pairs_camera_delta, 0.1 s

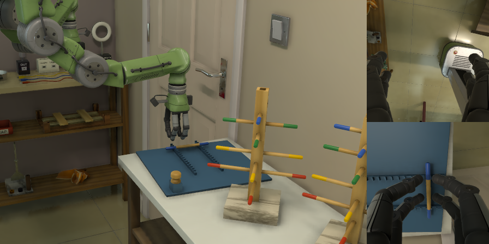R -24 43 1720, -3 94 34, -35 -33 88, 14, tips 18 -15 146, 18 15 147, -18 15 147, -18 -15 146. L -467 -243 2118, -3 94 35, 55 31 -78, 126, tips 18 74 147, 18 -74 147, -18 -74 147, -18 74 147. Base. Camera 712, 3 -94 -35

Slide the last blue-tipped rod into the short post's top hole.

R: position x=+0 y=+3 z=+1 grip=+1 thumb thumb_x=+0 thumb_y=+1 thumb_z=+0 index index_x=+0 index_y=-1 index_z=+0 middle middle_x=+0 middle_y=+0 middle_z=+0 ring ring_x=+0 ring_y=+0 ring_z=+0 | L: position x=+0 y=+0 z=+0 rotation rx=+0.0 ry=+0.0 rz=+0.0 | base forward=+0 left=+0 turn_left=+0.0
